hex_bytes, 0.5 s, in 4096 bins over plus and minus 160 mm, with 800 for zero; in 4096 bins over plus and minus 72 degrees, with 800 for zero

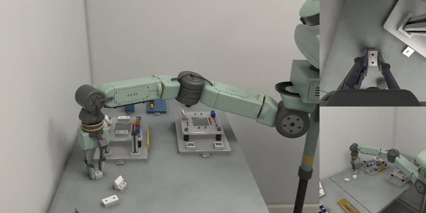R -208 648 975, 0 100 0, 85 0 53, 23. Base. Camera 669, 0 40 92, 100 1 0

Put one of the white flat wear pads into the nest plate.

8088376A8800800863FFC800800800
